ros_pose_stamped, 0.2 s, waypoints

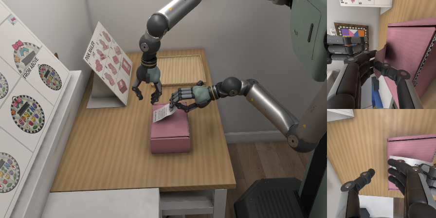R 680 -64 163, 13 -1 -99, -99 0 -13, 30, tips 0 -25 145, 23 23 147, 0 23 147, -23 23 146. L 569 -44 127, 94 0 -33, -33 0 -94, 0, tips 0 -8 135, 23 -16 147, 0 -16 146, -23 -17 147. Base. Camera 573 989 890, 3 -80 -60, -100 0 -6
right_pose: {position: {x: 0.6795, y: -0.0636, z: 0.1633}, orientation: {x: -0.704, y: 0.707, z: -0.050, w: 0.043}}
right_gripper: {position: 0.0303}
right_thumb: {thumb_x: 0.0000, thumb_y: -0.0249, thumb_z: 0.1451}
right_index: {index_x: 0.0230, index_y: 0.0230, index_z: 0.1468}
right_middle: {middle_x: 0.0000, middle_y: 0.0230, middle_z: 0.1468}
right_ring: {ring_x: -0.0230, ring_y: 0.0230, ring_z: 0.1464}
left_pose: {position: {x: 0.5686, y: -0.0443, z: 0.1267}, orientation: {x: -0.577, y: 0.577, z: -0.409, w: 0.408}}
left_gripper: {position: 0.0000}
left_thumb: {thumb_x: 0.0000, thumb_y: -0.0078, thumb_z: 0.1352}
left_index: {index_x: 0.0230, index_y: -0.0163, index_z: 0.1467}
left_middle: {middle_x: 0.0000, middle_y: -0.0163, middle_z: 0.1463}
left_ring: {ring_x: -0.0230, ring_y: -0.0167, ring_z: 0.1471}
base: {forward: 0.0000, left: 0.0000, turn_left: 0.000}

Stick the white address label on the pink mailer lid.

right_pose: {position: {x: 0.6722, y: -0.0421, z: 0.1303}, orientation: {x: -0.704, y: 0.707, z: -0.051, w: 0.044}}
right_thumb: {thumb_x: 0.0000, thumb_y: -0.0248, thumb_z: 0.1452}
right_index: {index_x: 0.0230, index_y: 0.0226, index_z: 0.1468}
right_middle: {middle_x: 0.0000, middle_y: 0.0215, middle_z: 0.1467}
right_ring: {ring_x: -0.0230, ring_y: 0.0229, ring_z: 0.1459}
left_pose: {position: {x: 0.5577, y: -0.0444, z: 0.1040}, orientation: {x: -0.595, y: 0.598, z: -0.379, w: 0.381}}
left_thumb: {thumb_x: 0.0000, thumb_y: -0.0205, thumb_z: 0.1244}
left_index: {index_x: 0.0230, index_y: -0.0159, index_z: 0.1466}
left_middle: {middle_x: 0.0000, middle_y: 0.0091, middle_z: 0.1335}
left_ring: {ring_x: -0.0230, ring_y: -0.0165, ring_z: 0.1470}
base: {forward: -0.0002, left: 0.0000, turn_left: 0.001}
